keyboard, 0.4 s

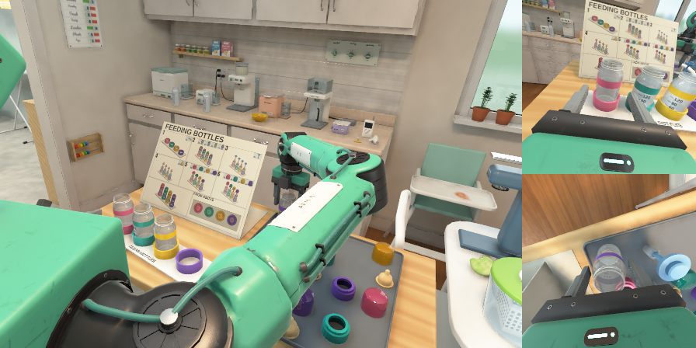R 118 505 864, 0 100 0, 83 0 -55, 72. L -411 512 745, 55 9 83, 83 1 -56, 76. Base. Camera 585, 3 42 91, 100 -6 0

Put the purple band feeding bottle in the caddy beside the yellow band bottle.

R> r1 x25
